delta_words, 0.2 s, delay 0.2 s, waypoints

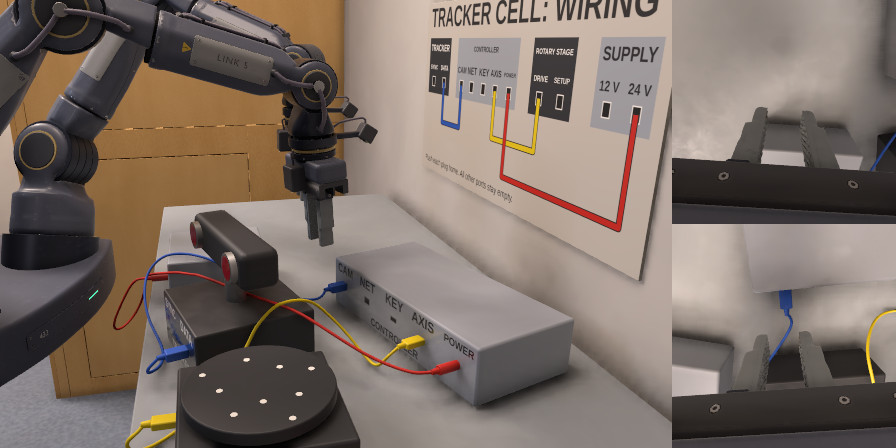R -24 281 832, 6 100 3, 48 -1 -88, 27. L -58 263 1024, 0 100 0, 23 0 -97, 30. Base. Camera 415, 0 30 95, 100 0 0

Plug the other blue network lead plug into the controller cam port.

R left 50 up 39 near 12 tipaway 0 L right 0 tipaway 0 B500500501
